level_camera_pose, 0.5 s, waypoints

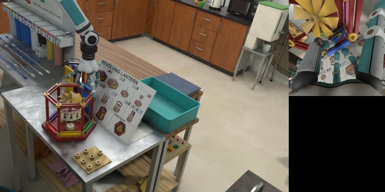R -186 702 1231, -1 100 -2, 71 2 70, 27, tips 0 -21 146, 109 -35 133, 13 18 147, -13 18 147, -111 -36 131. Base. Camera 1715, 7 50 86, 99 -14 0
R454676558499600498571502570027t500500500i500500500m500500500r500500500l500500500 B500500500

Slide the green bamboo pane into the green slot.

R454671559499600498571502570021t500504498i503499497m498497498r502497498l499499499
